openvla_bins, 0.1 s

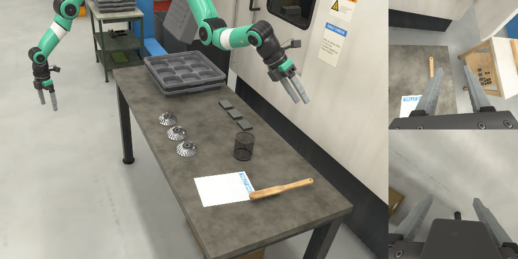R -678 -114 1556, -5 82 57, -82 -36 44, 80. L 335 -96 1051, 58 77 27, 30 11 -95, 40. Base. Camera 1627, 4 -81 -58

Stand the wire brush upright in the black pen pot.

128 134 132 128 128 128 255 128 134 132 128 128 128 127 128 128 128
